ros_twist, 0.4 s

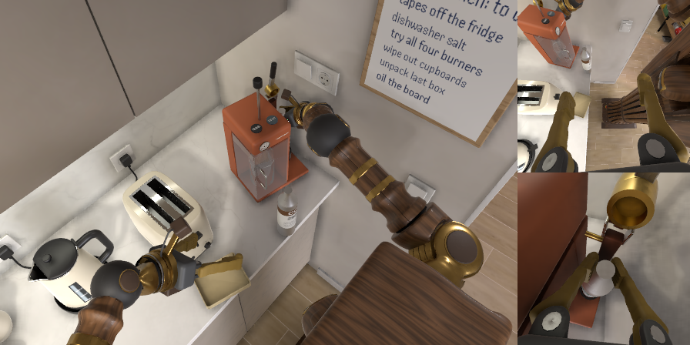R 665 -489 1141, 81 -9 -58, -11 -99 0, 18. L 372 56 1403, -7 -77 -64, -94 -16 29, 100. Camera 84 209 2101, 40 -41 -82, -74 -67 -4

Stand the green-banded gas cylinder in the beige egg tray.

right_twist: {linear: {x: -0.013, y: 0.002, z: 0.082}, angular: {x: 0.00, y: 0.00, z: 0.00}}
right_gripper: {position: 0.000}
left_twist: {linear: {x: 0.000, y: 0.000, z: 0.000}, angular: {x: 0.00, y: 0.00, z: 0.00}}
left_gripper: {position: 0.100}
